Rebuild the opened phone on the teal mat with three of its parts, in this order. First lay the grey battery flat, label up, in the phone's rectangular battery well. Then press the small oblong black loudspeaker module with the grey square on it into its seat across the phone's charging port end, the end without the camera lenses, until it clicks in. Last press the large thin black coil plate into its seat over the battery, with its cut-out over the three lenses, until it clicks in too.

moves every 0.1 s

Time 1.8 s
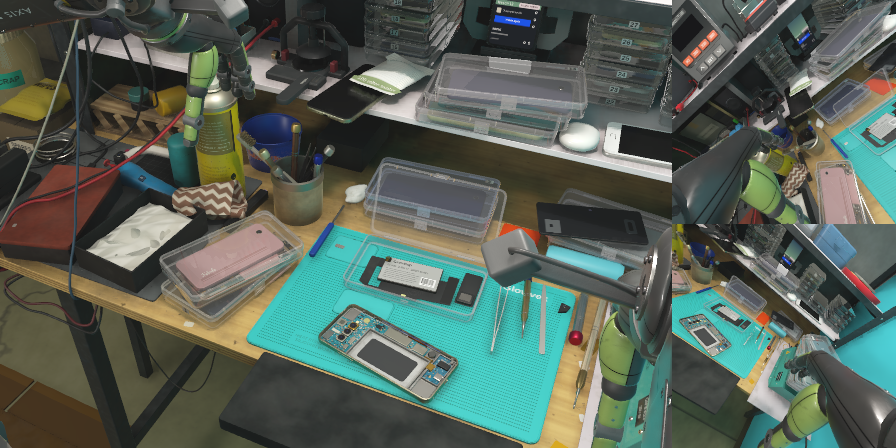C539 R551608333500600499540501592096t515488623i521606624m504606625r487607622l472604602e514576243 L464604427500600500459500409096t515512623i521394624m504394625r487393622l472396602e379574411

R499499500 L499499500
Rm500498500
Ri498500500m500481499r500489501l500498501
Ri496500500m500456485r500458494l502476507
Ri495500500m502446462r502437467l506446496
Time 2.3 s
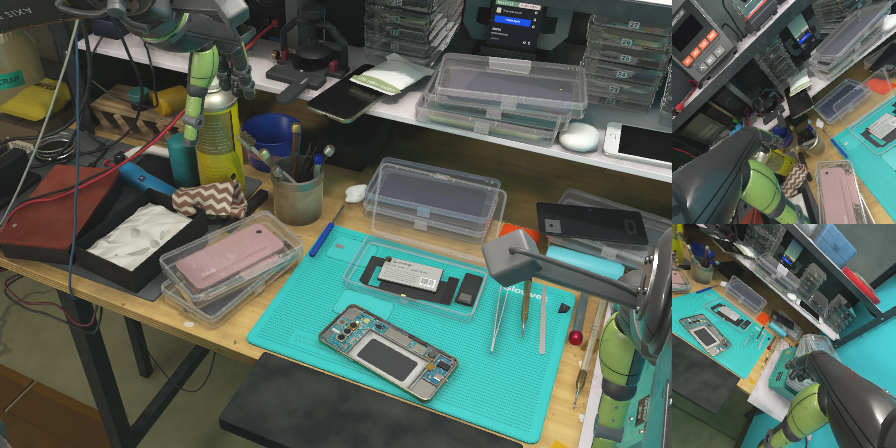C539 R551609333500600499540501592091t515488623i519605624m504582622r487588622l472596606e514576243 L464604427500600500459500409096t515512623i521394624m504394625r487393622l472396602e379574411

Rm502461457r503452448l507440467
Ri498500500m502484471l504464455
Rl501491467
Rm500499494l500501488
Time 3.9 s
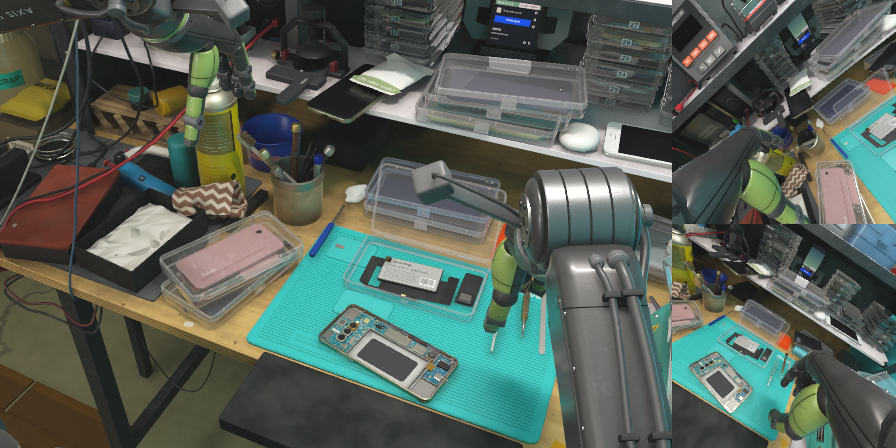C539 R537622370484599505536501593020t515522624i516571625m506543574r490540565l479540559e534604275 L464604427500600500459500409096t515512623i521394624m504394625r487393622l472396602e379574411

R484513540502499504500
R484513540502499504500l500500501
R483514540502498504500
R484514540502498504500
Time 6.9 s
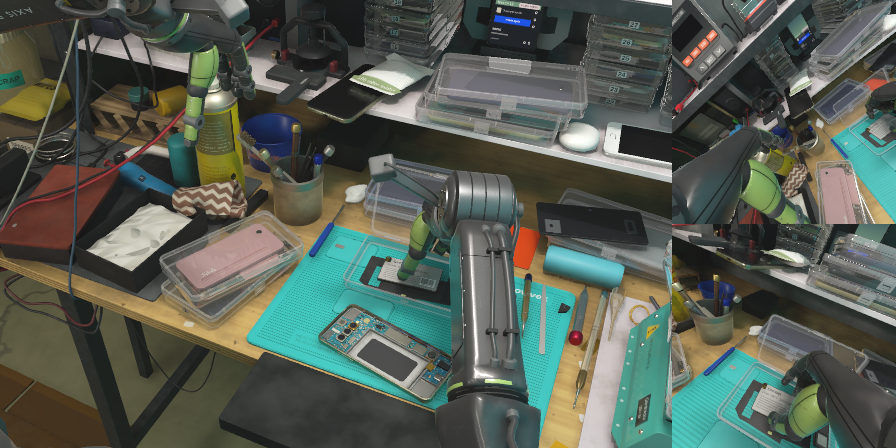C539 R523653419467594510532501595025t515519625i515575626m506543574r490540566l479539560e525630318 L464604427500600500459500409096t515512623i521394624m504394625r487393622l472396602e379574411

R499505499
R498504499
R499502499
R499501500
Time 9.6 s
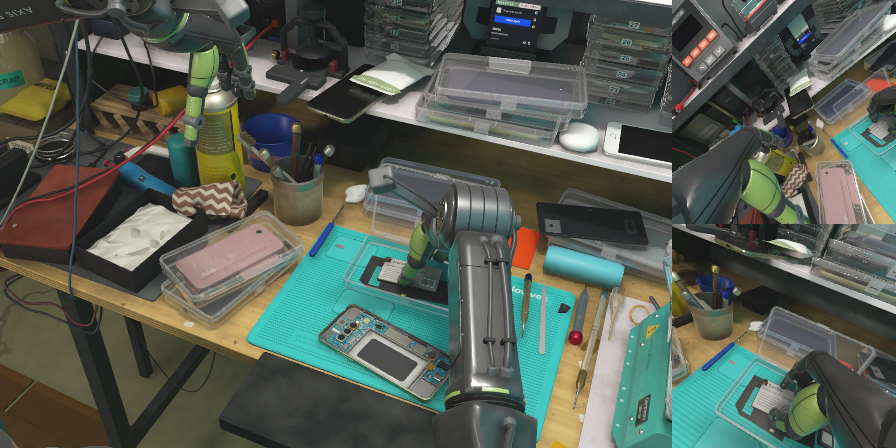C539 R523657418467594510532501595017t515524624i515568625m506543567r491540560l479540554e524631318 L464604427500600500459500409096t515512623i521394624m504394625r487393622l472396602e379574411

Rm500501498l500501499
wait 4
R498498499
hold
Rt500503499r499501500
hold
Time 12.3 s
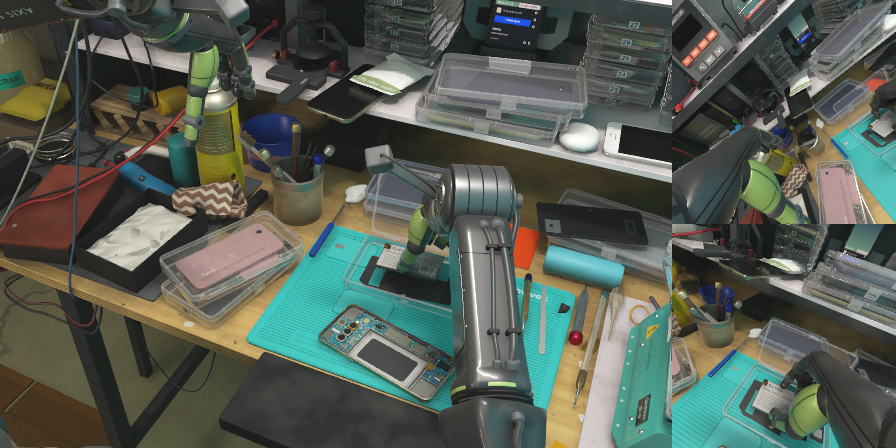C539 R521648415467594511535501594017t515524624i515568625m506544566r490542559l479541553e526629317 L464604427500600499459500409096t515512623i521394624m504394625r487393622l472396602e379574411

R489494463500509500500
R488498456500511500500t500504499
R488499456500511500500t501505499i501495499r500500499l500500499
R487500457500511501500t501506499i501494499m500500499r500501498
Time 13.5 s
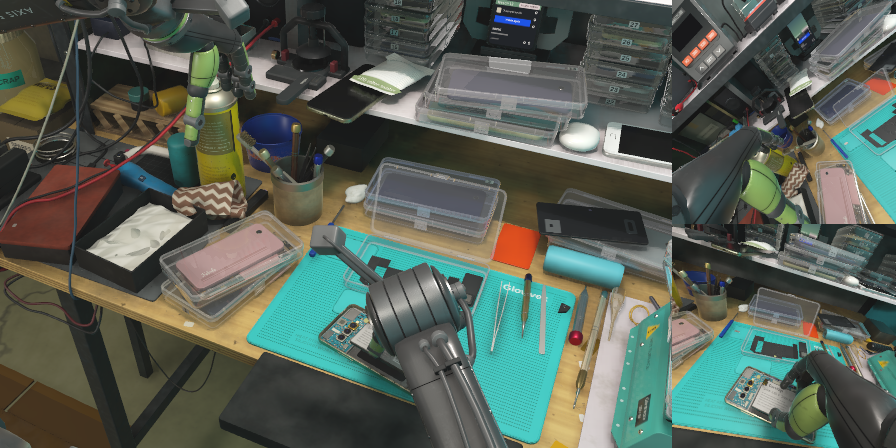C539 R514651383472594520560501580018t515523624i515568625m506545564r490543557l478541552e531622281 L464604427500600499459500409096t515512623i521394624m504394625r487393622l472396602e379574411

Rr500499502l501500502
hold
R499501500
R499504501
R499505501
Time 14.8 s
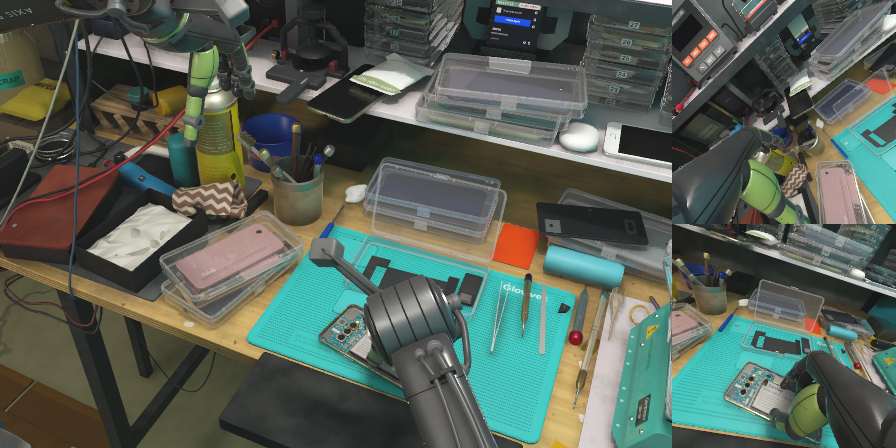C539 R514656384473594519560501580018t515523624i515568624m506544565r490542559l479541553e530624282 L464604427500600500459500409096t515512623i521394624m504394625r487393622l472396602e379574411

R499499500
Rt501504500m500500501
hold
hold
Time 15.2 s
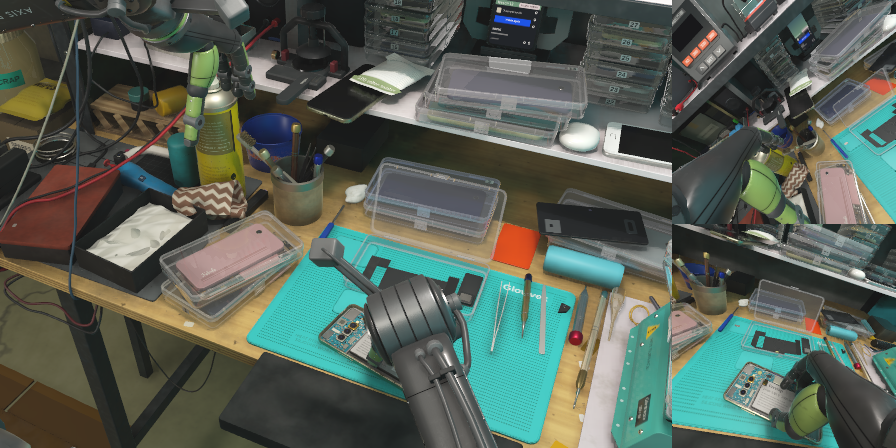C539 R514656384473594519560501580018t515523624i515567624m506544566r490542559l479541553e530624282 L464604427500600500459500409096t515512623i521394624m504394625r487393622l472396602e379574411

hold
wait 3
R499501499
R499502499499500500500
R499498500500500500500t500505499i500496500
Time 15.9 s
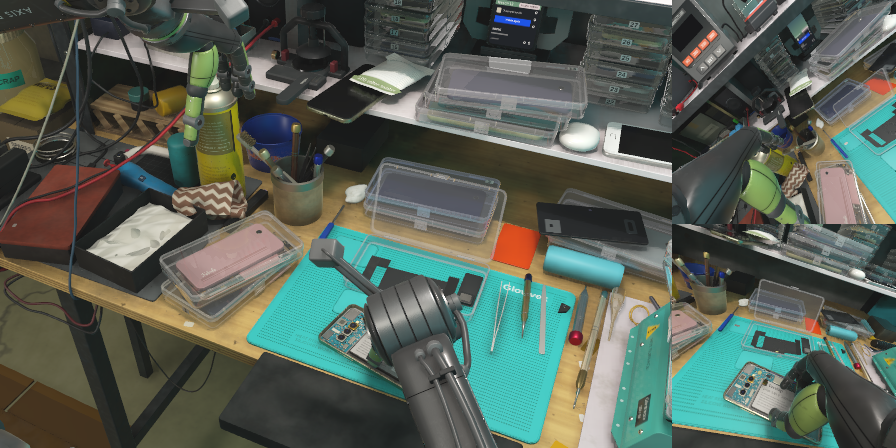C539 R514656384473594519559501580018t515523624i515567624m506544566r490542559l479541553e530624282 L464604427500600500459500409096t515512623i521394624m504394625r487393622l472396602e379574411

Rt500506499m500500499r500500499l500500499
R499499500500500500500m500501499
Ri501495499m500501499r500501498
Rl500500499
Rm500500499
Rt500503499i500497499
R498500499499500500500m500500501r500500501l501500501
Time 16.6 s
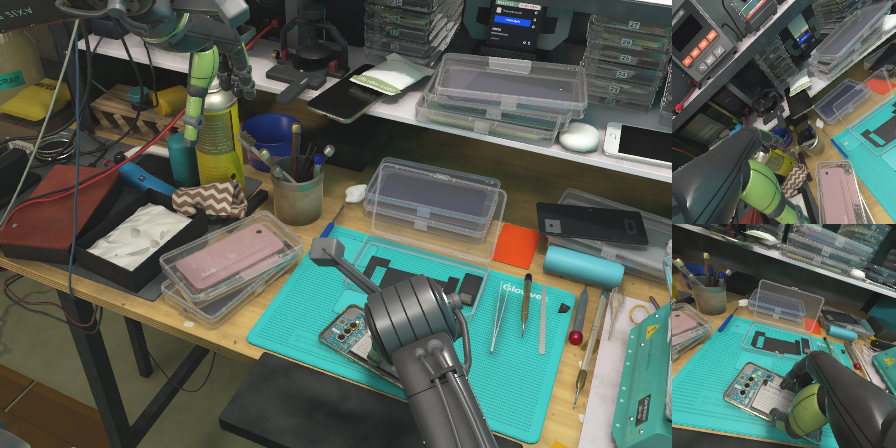C539 R514656384473594519560501580018t515523624i515567625m506545564r490543557l478541552e530624282 L464604427500600500459500409096t515512623i521394624m504394625r487393622l472396602e379574411

R498501499
R499502499t500504499r500499501
R499498499t501506499i501495499
R499498499m500500499r500500499l500500499
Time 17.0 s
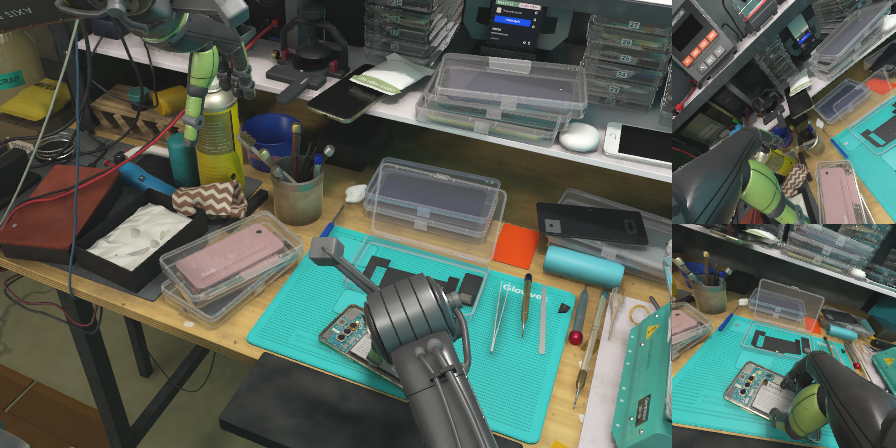C539 R514656384473594518560502580018t515524624i515568625m506545565r490542558l479541553e530624282 L464604427500600500459500409096t515512623i521394624m504394625r487393622l472396602e379574411

hold
Rt500506499m500500498
Rr499501499
hold
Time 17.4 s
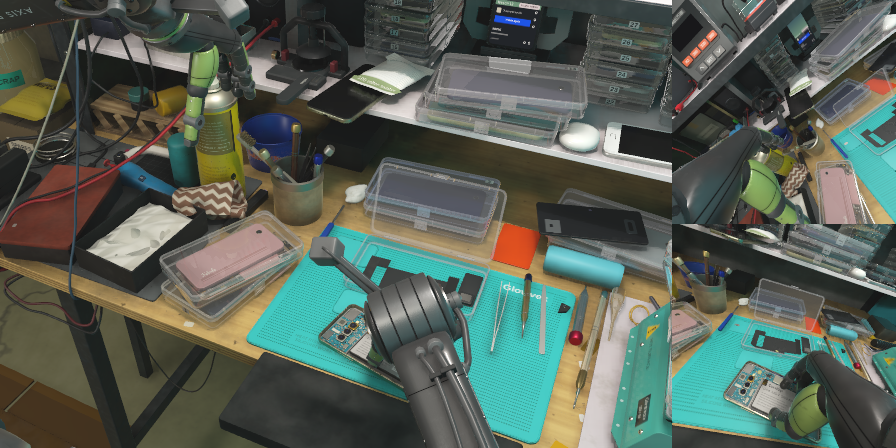C539 R514656384472594518560502580018t515524624i516568625m506545563r490543557l478541552e530624282 L464604427500600500459500409096t515512623i521394624m504394625r487393622l472396602e379574411

Rt500503500i500497500m500500501
R498498500r500499501l500500501
R498498499t500503499m500500502
R498499499
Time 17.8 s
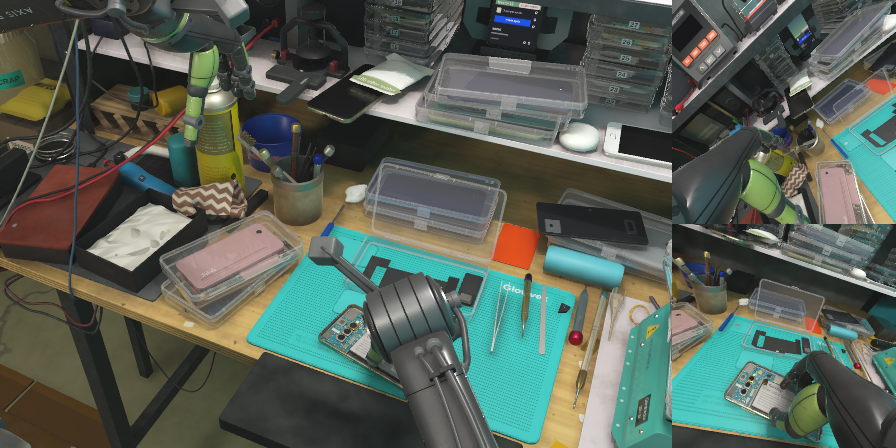C539 R513656384472594518560502580018t515524624i515568625m506545565r490542558l478541552e530624282 L464604427500600500459500409096t515512623i521394624m504394625r487393622l472396602e379574411

Rr500500501
R499500499
R499501499m500500501l501499501
R499501500500501500500
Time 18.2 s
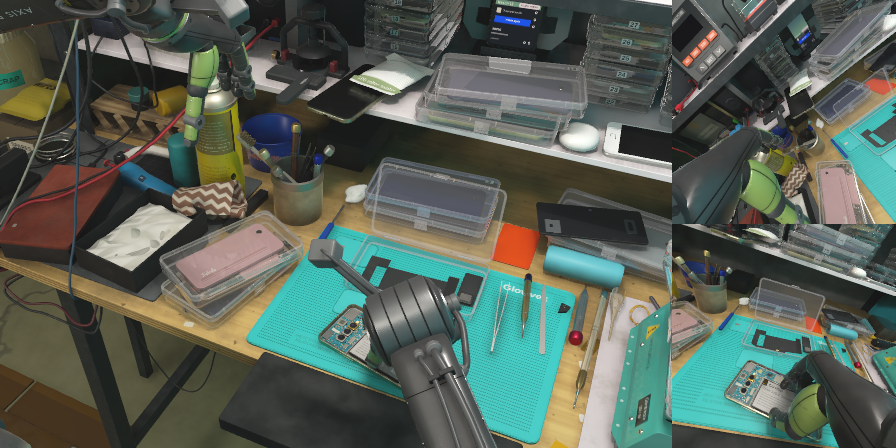C539 R513656384473594518560502580018t515524624i515568625m506545566r490542558l478541553e530624282 L464604427500600500459500409096t515512623i521394624m504394625r487393622l472396602e379574411

hold
R499500500
hold
R499500499
R499499500t500504500
hold
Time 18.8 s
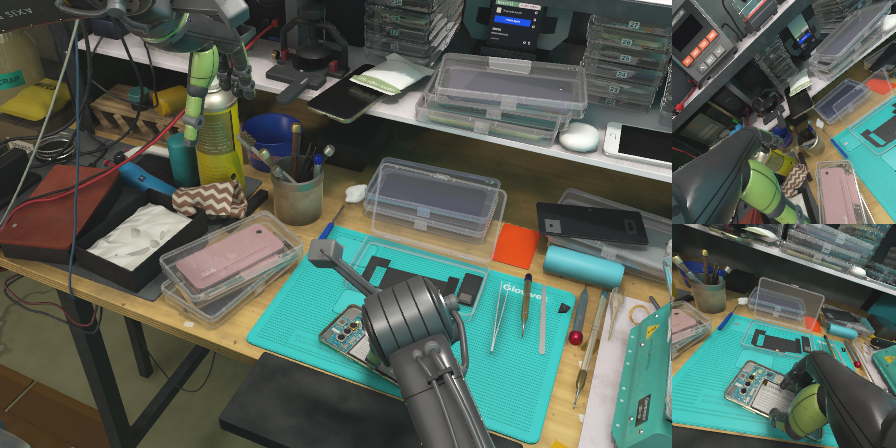C539 R513656384473594518560502580018t515523624i515567625m506545566r490542559l479540553e530625282 L464604427500600500459500409096t515512623i521394624m504394625r487393622l472396602e379574411

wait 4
R499499499t500503499
R499498499t500501500i500501500m500500502r500500502l500500502
Rt500498500i500504500m500501504r500499505l500500503
Rt500497500i500506500m500499507r500500504l500499503
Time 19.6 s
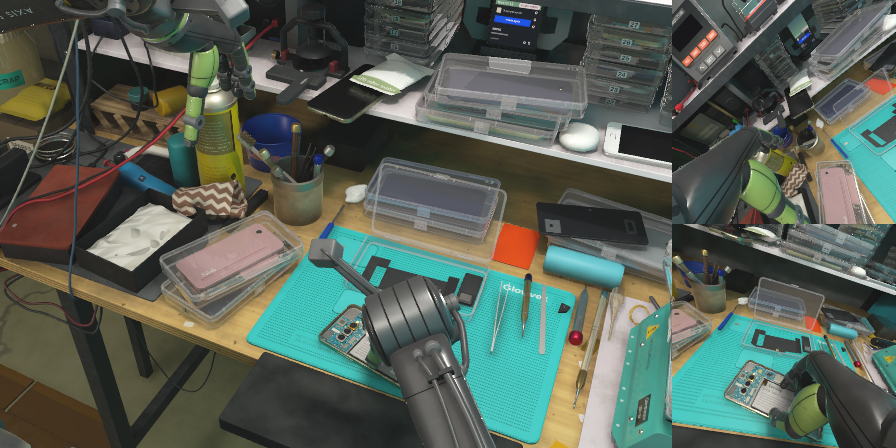C539 R513656384472594518560502580018t515523624i516568625m506545569r490541562l478540556e530624282 L464604427500600500459500409096t515512623i521394624m504394625r487393622l472396602e379574411

Rr500501503l500500502
Rt499496500i499506500m500499504r500500502l500500502
Ri499502500
Ri499500500
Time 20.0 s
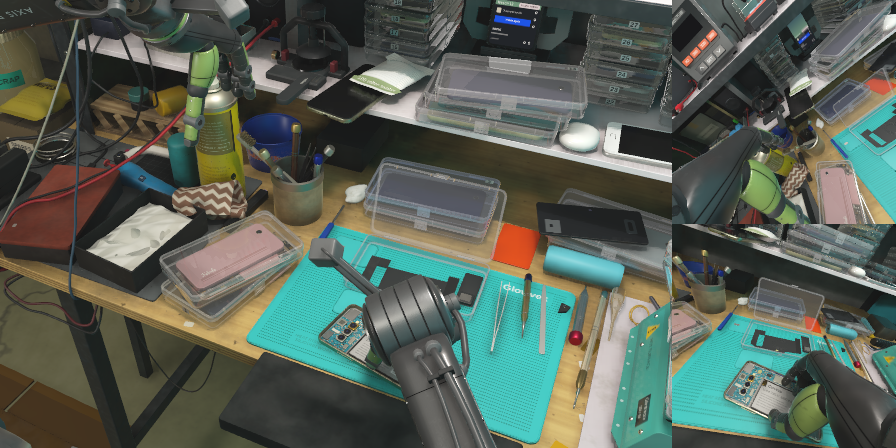C539 R514656384472594518560502580022t515522624i515574625m506543574r490541564l478540558e530624282 L464604427500600500459500409096t515512623i521394624m504394625r487393622l472396602e379574411

R498497499t499496501r500499501l501500501
R498494499500499500500i500499500
R498491499500497499500r500499501
R497491500499492496500t501500500l500499501
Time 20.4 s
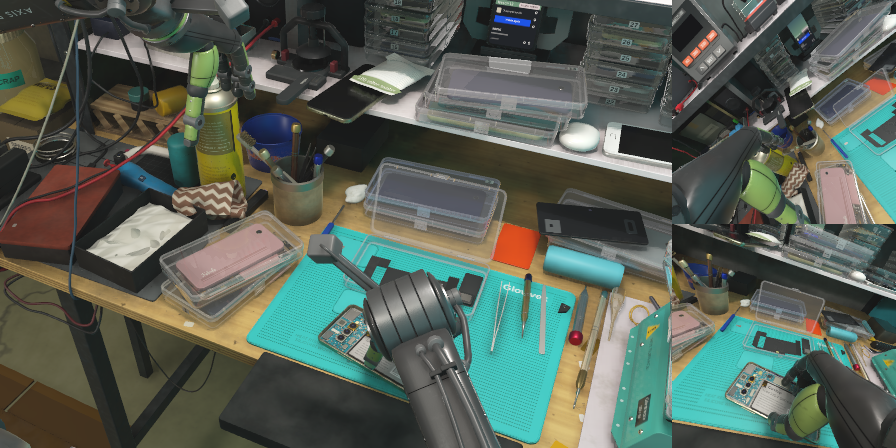C539 R513654383473595517557502582025t514518625i515574625m506543574r490540566l479540559e531624282 L464604427500600500459500409096t515512623i521394624m504394625r487393622l472396602e379574411

R494494500497488494500t500502499
R493497499496485493500
R493499498496485493500t500501500
R493499498497485494500
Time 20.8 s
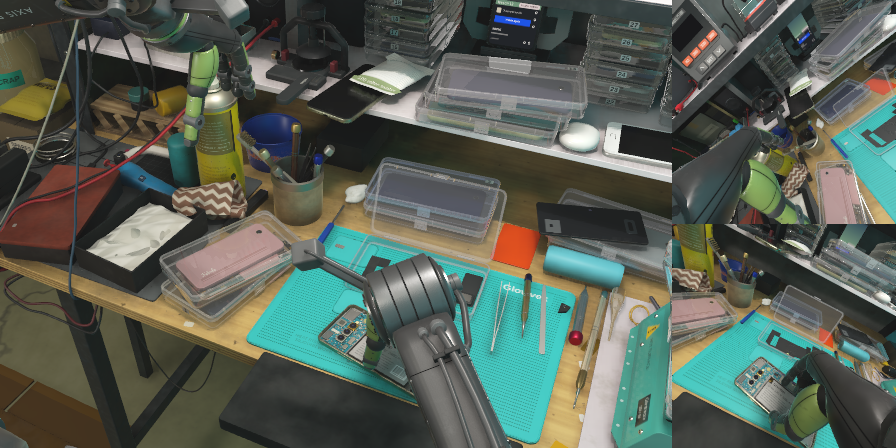C539 R511653383480598507539501592024t515520624i515574625m506543574r490540566l478539560e531623285 L464604427500600500459500409096t515512623i521394624m504394625r487393622l472396602e379574411

R494499499497485494500
R494499499496485493500
R493499499496485493500
R492499499497485493500
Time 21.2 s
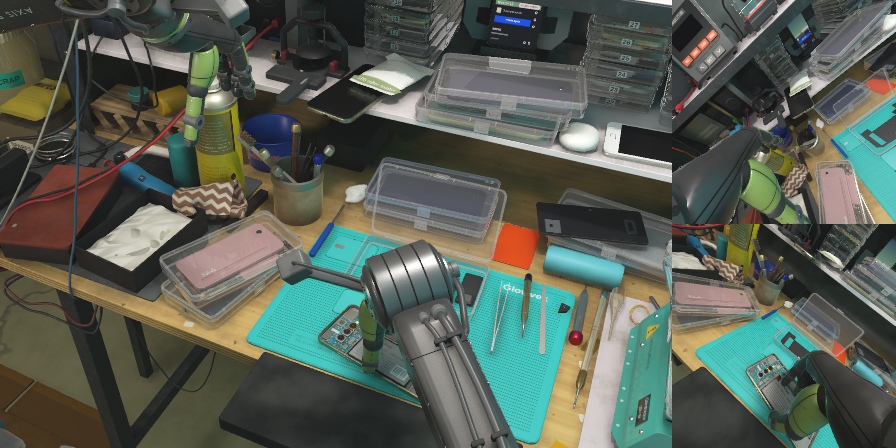C539 R509654382489599498517504599023t515520624i515574625m506543574r490540566l478539560e532623288 L464604427500600500459500409096t515512623i521394624m504394625r487393622l472396602e379574411

R493499498497485494500
R493499498497485494500
R493499498497487494500
R495499499497491495500
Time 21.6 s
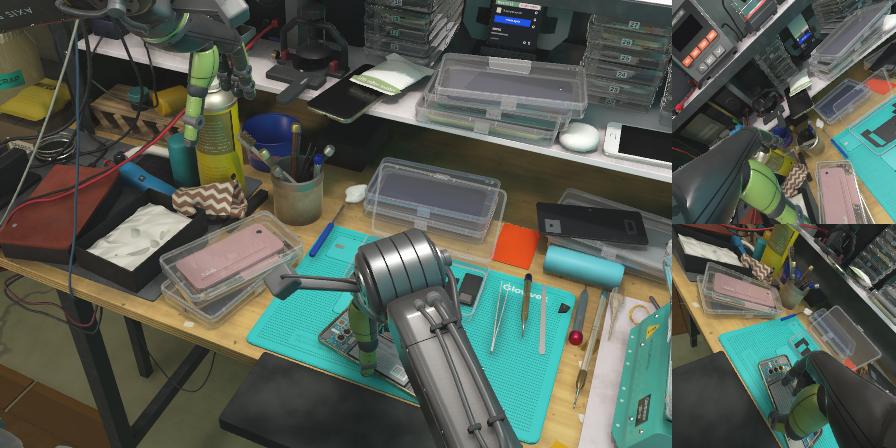C539 R507654381499600493497507600023t515520624i515574625m506543574r490540566l478539560e532623291 L464604427500600500459500409096t515512623i521394624m504394625r487393622l472396602e379574411

R497499499498494497500
hold
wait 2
R499499500
R499500500500501500500
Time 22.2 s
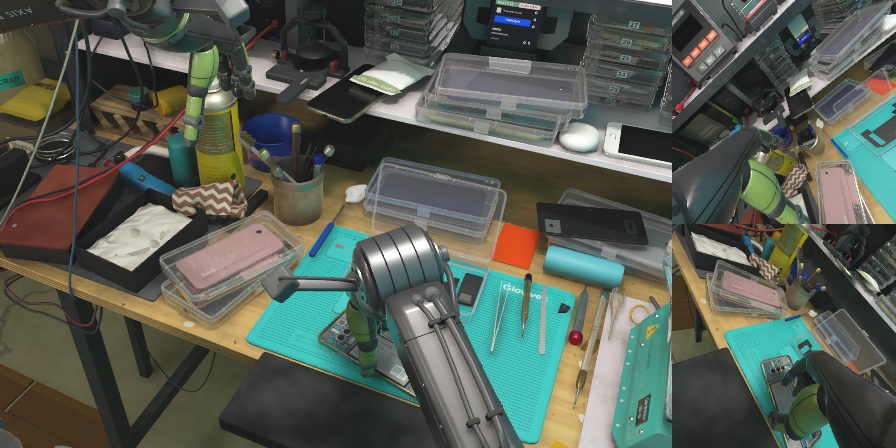C539 R507654381501600491493509599023t515520624i515574625m506543574r490540566l478539560e532624292 L464604427500600500459500409096t515512623i521394624m504394625r487393622l472396602e379574411

R499500501
R499500501500501500500
R499500500
R499501499
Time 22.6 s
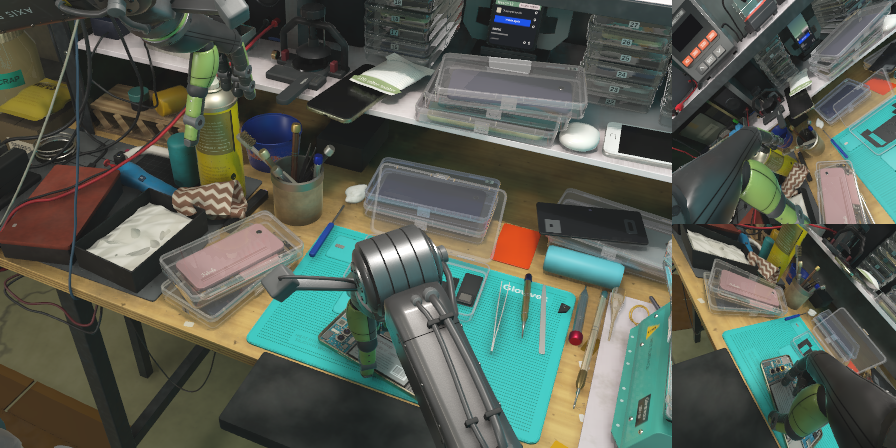C539 R507655381501600491495509599023t515520624i515574625m506543574r490540566l478539560e531624293 L464604427500600500459500409096t515512623i521394624m504394625r487393622l472396602e379574411

R499502499
R499502500
R499502500
R499502500
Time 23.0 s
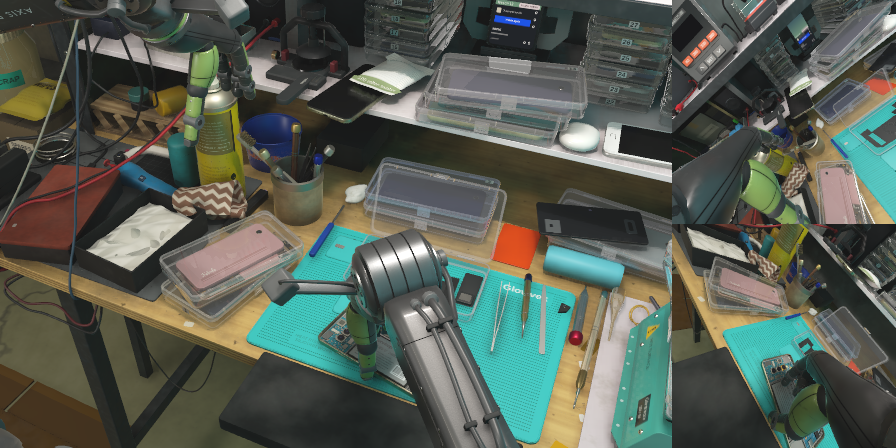C539 R507656381501600491495509599023t515520624i515573625m506543574r490540566l478539560e531624292 L464604427500600500459500409096t515512623i521394624m504394625r487393622l472396602e379574411

R499499499
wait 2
R499499500
hold
Ri501500501
hold
R499498499
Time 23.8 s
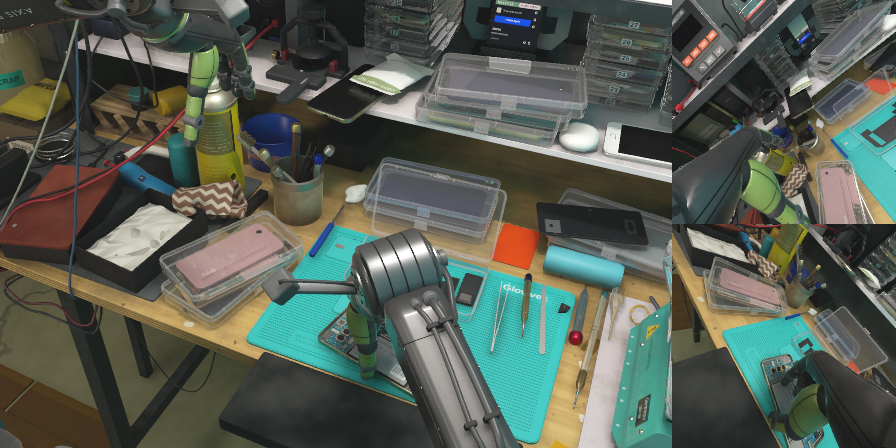C539 R507655381501600491495509599023t515520624i515573626m506543574r490540566l478539560e531624292 L464604427500600500459500409096t515512623i521394624m504394625r487393622l472396602e379574411

R499498500
R500498501
R501498503
R502498504i499500499
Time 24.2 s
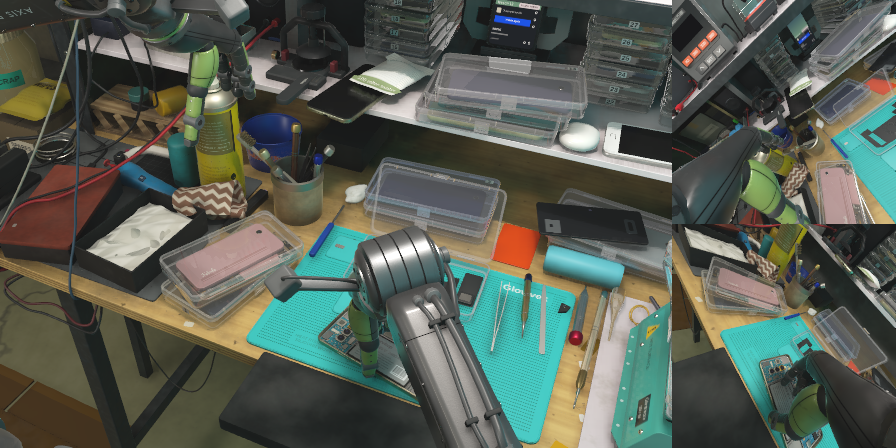C539 R508655382500600491495509599023t515520624i516573626m506543574r490540566l478539560e531624293 L464604427500600500459500409096t515512623i521394624m504394625r487393622l472396602e379574411

R502499504
R502498503
R502497502
R501497502
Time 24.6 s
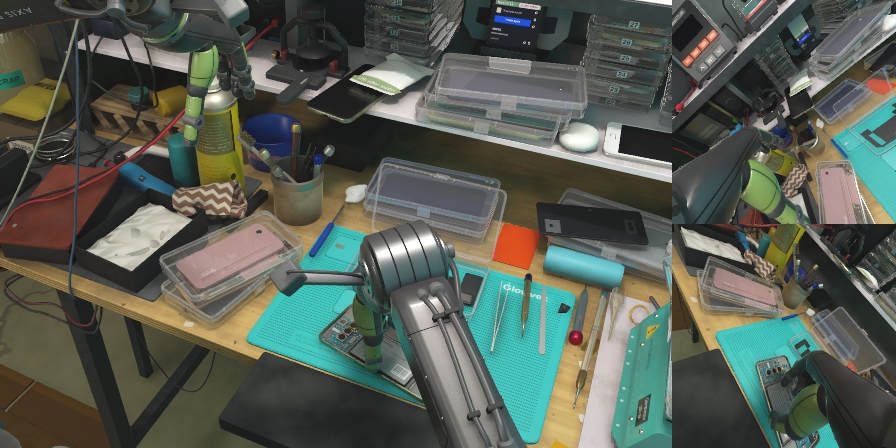C539 R509654383501600491495509599023t515520624i515572625m506543574r490540566l478539560e531625294 L464604427500600500459500409096t515512623i521394624m504394625r487393622l472396602e379574411

R501498502
R502499504i499503501
R504499505500500500500
R504500507
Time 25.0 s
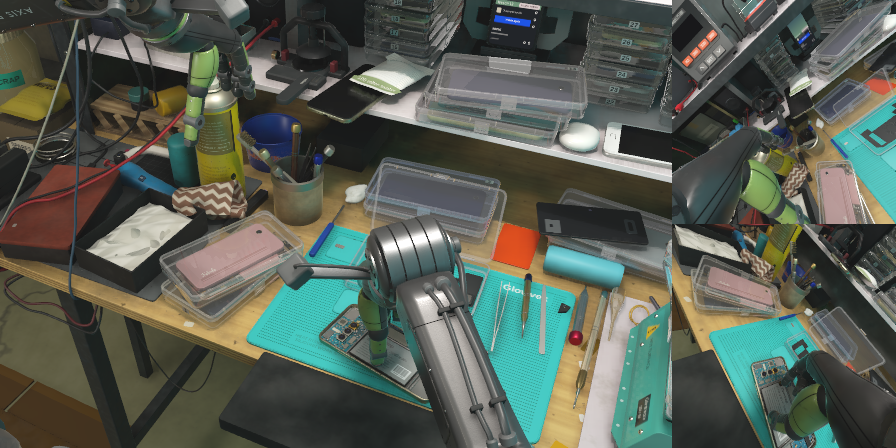C539 R510654385500600491495509599024t515520625i515574626m506543574r490540566l478539560e531625296 L464604427500600500459500409096t515512623i521394624m504394625r487393622l472396602e379574411

R504499507i500499500
R504500506
R503501505
R502500503
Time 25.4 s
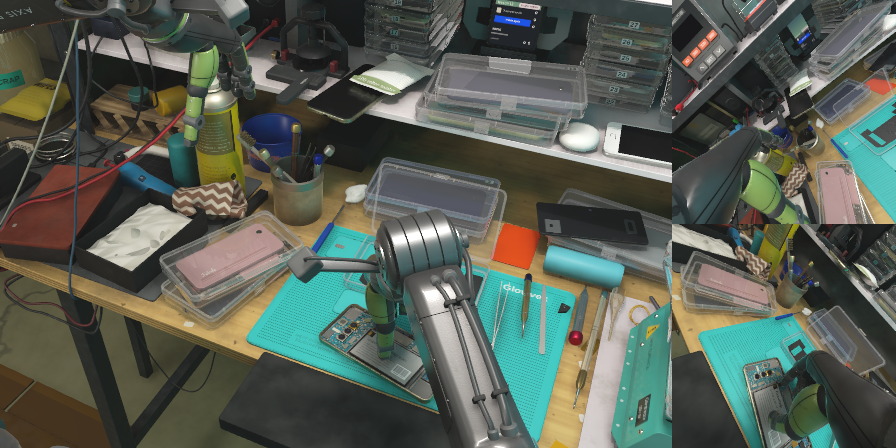C539 R512655388500600491494509599023t515520625i515573626m506543574r490540566l478539560e531626298 L464604427500600500459500409096t515512623i521394624m504394625r487393622l472396602e379574411

R500499501
hold
hold
R499492499t500511500i500493500
R502485501500501500500
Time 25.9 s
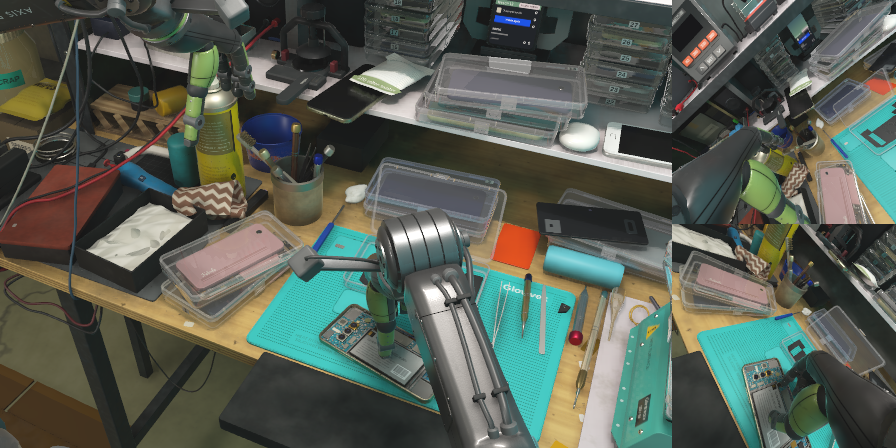C539 R512654388500600491494509599020t515523625i515572626m506543574r490540566l478539560e531626299 L464604427500600500459500409096t515512623i521394624m504394625r487393622l472396602e379574411

R513482509501506500500t500505500i500493500
R525485517502512500500t500502499i500495499
R532491522503515499500t501511497i502487497m500500498r500500498l501501498
R534496524504516499500t501503499i501495499m499500500r500501500l501500500
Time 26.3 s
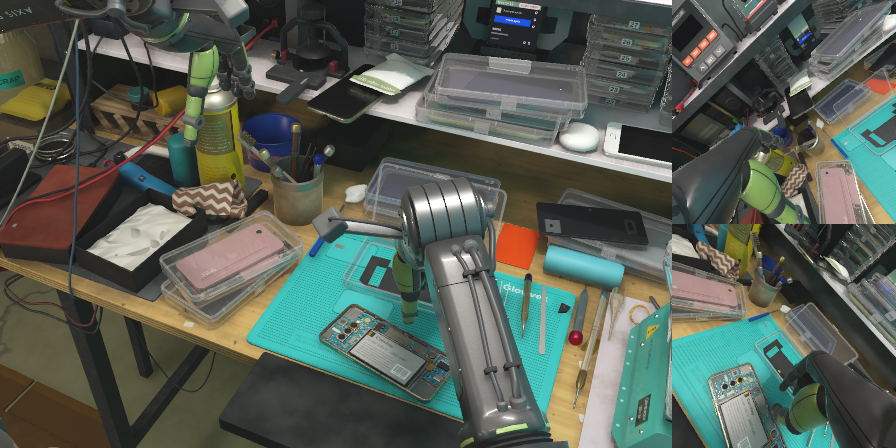C539 R522649395499600494509506599005t515532624i516561625m507543574r490540565l479539559e531625304 L464604427500600500459500409096t515512623i521394624m504394625r487393622l472396602e379574411

R535499524504516499500t501509498i502490497m500500498r500500498l500500499
R534499523503516498500t499495502i499505502m500500501r500500501l500500501
R527500519503513498500i499506502
R519502514503509499500
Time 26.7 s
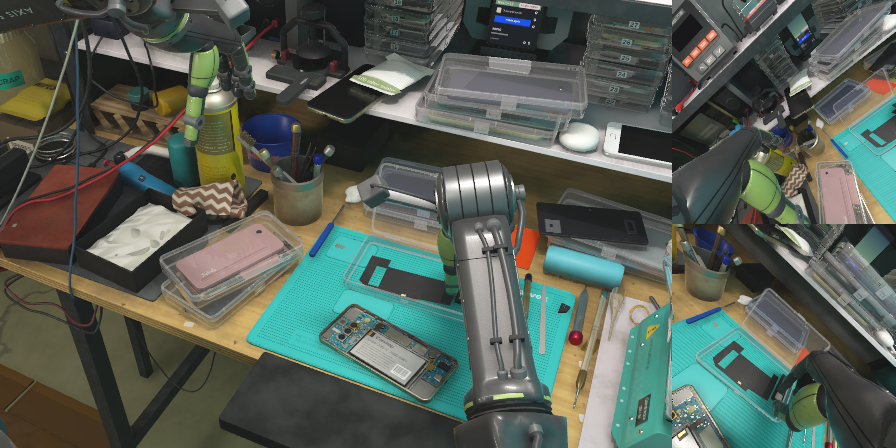C539 R536649405499600498531502595004t515533624i516561625m506543574r490540565l479539559e529625312 L464604427500600500459500409096t515512623i521394624m504394625r487393622l472396602e379574411

R511505507502506499500t500498500
R504507503
R501505500
hold
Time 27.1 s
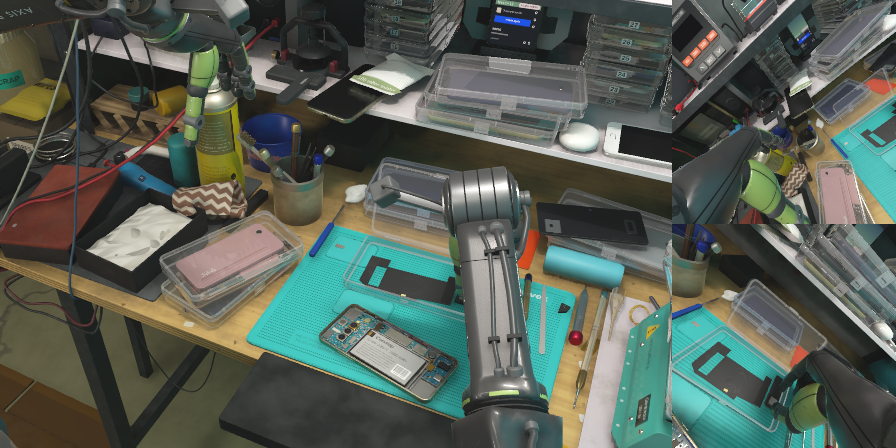C539 R539652407500600500536500593007t515531624i516563626m506544574r490540566l479539560e528627313 L464604427500600500459500409096t515512623i521394624m504394625r487393622l472396602e379574411

hold
hold
R498500500
R498502500500501500500
R498504499
